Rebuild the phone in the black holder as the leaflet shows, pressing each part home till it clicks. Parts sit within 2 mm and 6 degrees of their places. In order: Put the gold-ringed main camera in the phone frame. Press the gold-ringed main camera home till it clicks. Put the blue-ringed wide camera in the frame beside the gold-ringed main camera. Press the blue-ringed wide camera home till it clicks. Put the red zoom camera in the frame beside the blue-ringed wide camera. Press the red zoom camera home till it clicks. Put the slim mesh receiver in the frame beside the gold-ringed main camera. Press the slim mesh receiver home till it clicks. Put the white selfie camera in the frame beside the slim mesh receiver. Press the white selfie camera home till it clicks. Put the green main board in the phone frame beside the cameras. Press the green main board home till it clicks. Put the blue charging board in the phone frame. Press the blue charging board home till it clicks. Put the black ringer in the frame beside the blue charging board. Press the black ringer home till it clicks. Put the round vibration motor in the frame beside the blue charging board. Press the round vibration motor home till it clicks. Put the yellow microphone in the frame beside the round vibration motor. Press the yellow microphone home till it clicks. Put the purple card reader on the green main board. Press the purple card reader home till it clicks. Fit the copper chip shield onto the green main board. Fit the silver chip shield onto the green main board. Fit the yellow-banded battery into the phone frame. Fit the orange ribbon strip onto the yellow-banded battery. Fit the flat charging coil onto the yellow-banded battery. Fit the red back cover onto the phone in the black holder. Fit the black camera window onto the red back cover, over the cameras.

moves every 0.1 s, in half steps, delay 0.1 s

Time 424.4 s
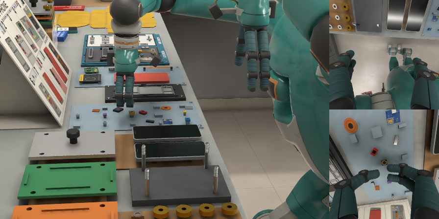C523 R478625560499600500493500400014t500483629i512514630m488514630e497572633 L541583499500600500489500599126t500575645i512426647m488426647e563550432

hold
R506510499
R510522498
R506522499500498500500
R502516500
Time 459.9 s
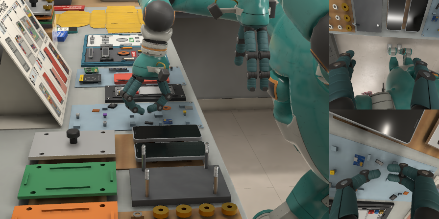C523 R489626551487599491415484449013t500484629i512514630m488514630e497570631 L541583499500600500489500599126t500575645i512426647m488426647e563550432

R500490498510438490500
R501496496508438492500e499496484
R501500496509442494500
R499504496509446496500
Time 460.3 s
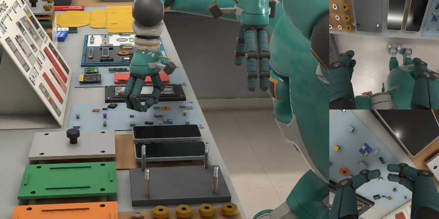C523 R489624551496600494446493416013t500484629i512514630m488514630e497569630 L541583499500600500489500599126t500575645i512426647m488426647e563550432

R500510498507458496500
R500510500506472499500
R500508500504484499500
R500508500
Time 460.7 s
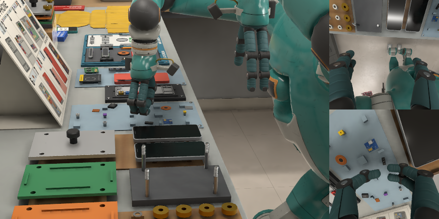C523 R489626551499600499472499404013t500484629i512514630m488514630e496570626 L541583499500600500489500599126t500575645i512426647m488426647e563550432

hold
hold
hold
R511514495500490500500
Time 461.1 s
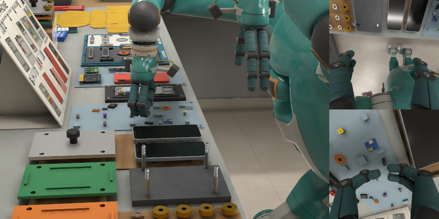C523 R489627551499600500473500404013t500484629i512514630m488514630e496571626 L541583499500600500489500599126t500575645i512426647m488426647e563550432

R521526491500480500500
R515524495500486500500
R504516499
R500512500
